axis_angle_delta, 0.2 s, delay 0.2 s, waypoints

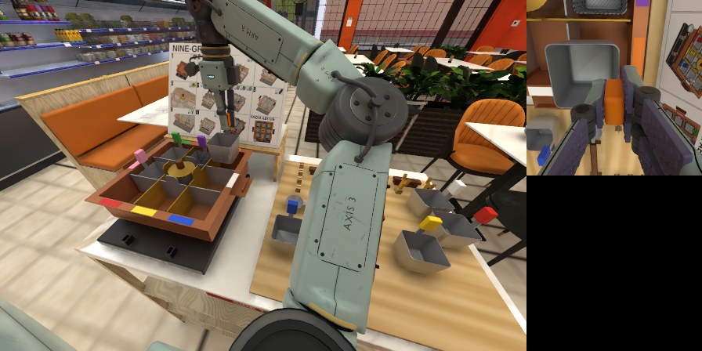R 635 298 1136, -1 0 -100, 99 13 -1, 13. Base. Camera 235 31 1343, 71 27 -65, 36 -93 0

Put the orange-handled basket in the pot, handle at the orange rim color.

position: 0.9 0.7 -1.0; rotation: 0.24 -0.86 -0.45 0.7; gripper: 0.0
base: 0.0 0.1 0.0
